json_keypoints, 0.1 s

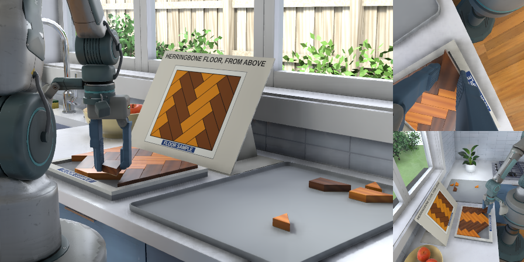R 289 314 59, 0 -1 -100, -84 54 0, 39. Base. Camera -115 -853 379, 47 86 -20, 88 -48 -1
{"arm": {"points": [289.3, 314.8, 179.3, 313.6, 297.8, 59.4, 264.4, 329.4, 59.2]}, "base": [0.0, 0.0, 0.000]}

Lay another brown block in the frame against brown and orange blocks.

{"arm": {"points": [287.1, 319.9, 174.0, 309.4, 305.4, 53.8, 263.2, 334.5, 54.1]}, "base": [0.0, -0.2, 0.000]}
